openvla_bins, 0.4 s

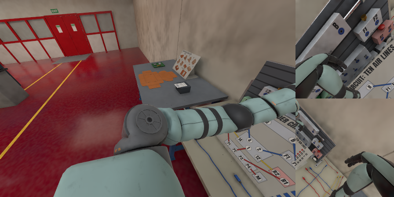R 423 84 -172, 8 79 61, 98 -19 12, 81, tips 13 -10 103, 18 89 104, 3 90 105. L 595 78 332, -10 80 59, -98 2 -19, 58, tips 13 -4 105, 18 -74 106, 4 -74 105. Base. Head 78 37. Camera 632, -8 -79 -61

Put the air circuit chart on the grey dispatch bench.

128 128 128 128 128 128 255 128 128 128 128 128 128 128 128 128 129 152 144 128 128 128 108 128 122 128 128 133 128 128 132 128 128 128 128 128 128
